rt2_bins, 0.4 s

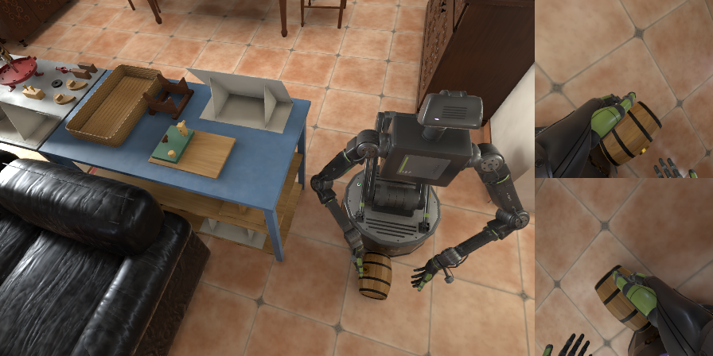R 390 -87 266, 13 88 -45, 25 -47 -85, 23, tips 69 87 87, 31 121 115, 5 130 121, -20 122 115, -44 103 100. L 398 86 268, 13 -88 -45, -25 -47 85, 24, tips 69 -87 87, 31 -122 114, 6 -130 121, -20 -122 116, -44 -103 100. Base. Camera 865 -348 1791, -49 -21 -85, -24 97 -10

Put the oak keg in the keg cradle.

0 126 126 121 128 128 127 194 128 128 128 128 128 128 128 128 128 128 128 128 128 128 128 127 125 122 128 128 127 193 128 128 128 128 128 128 128 128 128 128 128 128 128 128 128 128 128 128
